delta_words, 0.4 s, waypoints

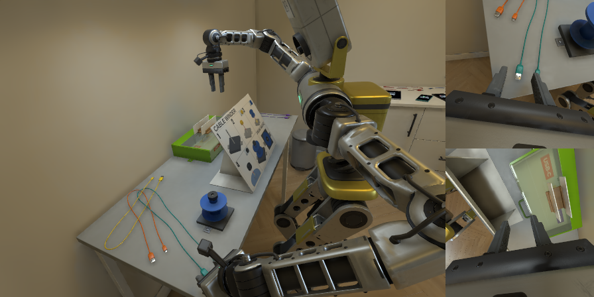R -47 248 987, 0 100 0, -80 0 60, 40. L -85 534 322, -50 70 52, 73 0 69, 46. Base. Camera 575, -5 49 87, 100 10 0

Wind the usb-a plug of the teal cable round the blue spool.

R right 0 L left 16 down 24 away 19 cw 2 close 19 B500500500
